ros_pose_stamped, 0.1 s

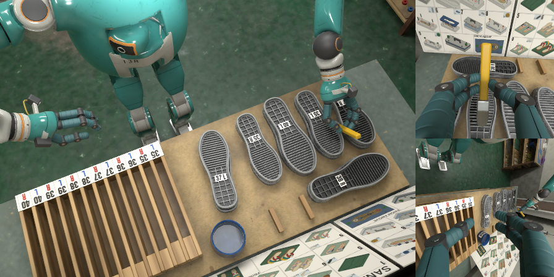R 397 -204 307, 1 71 -70, -1 70 71, 36, tips 0 -27 146, 12 26 147, -12 26 147. L 594 438 164, 75 0 -66, 0 -100 0, 10, tips 0 13 145, 12 -14 146, -12 -14 146. Base. Camera 842 -56 1118, -35 13 -93, 38 92 -2
right_pose: {position: {x: 0.3968, y: -0.2036, z: 0.3067}, orientation: {x: -0.002, y: 0.923, z: 0.385, w: 0.004}}
right_gripper: {position: 0.0362}
right_thumb: {thumb_x: 0.0000, thumb_y: -0.0273, thumb_z: 0.1458}
right_index: {index_x: 0.0115, index_y: 0.0260, index_z: 0.1468}
right_middle: {middle_x: -0.0115, middle_y: 0.0260, middle_z: 0.1468}
left_pose: {position: {x: 0.5935, y: 0.4383, z: 0.1644}, orientation: {x: 0.910, y: 0.002, z: 0.414, w: 0.000}}
left_gripper: {position: 0.0099}
left_thumb: {thumb_x: 0.0000, thumb_y: 0.0131, thumb_z: 0.1452}
left_index: {index_x: 0.0115, index_y: -0.0139, index_z: 0.1460}
left_middle: {middle_x: -0.0115, middle_y: -0.0140, middle_z: 0.1459}
base: {forward: 0.0000, left: 0.0000, turn_left: 0.000}

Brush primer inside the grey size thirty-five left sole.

right_gripper: {position: 0.0358}
right_index: {index_x: 0.0115, index_y: 0.0257, index_z: 0.1470}
right_middle: {middle_x: -0.0115, middle_y: 0.0257, middle_z: 0.1470}
left_pose: {position: {x: 0.5937, y: 0.4381, z: 0.1645}, orientation: {x: 0.910, y: 0.003, z: 0.415, w: 0.000}}
left_gripper: {position: 0.0000}
left_thumb: {thumb_x: 0.0000, thumb_y: -0.0096, thumb_z: 0.1335}
left_index: {index_x: 0.0115, index_y: 0.0049, index_z: 0.1372}
left_middle: {middle_x: -0.0115, middle_y: 0.0038, middle_z: 0.1386}
base: {forward: 0.0002, left: 0.0001, turn_left: 0.000}
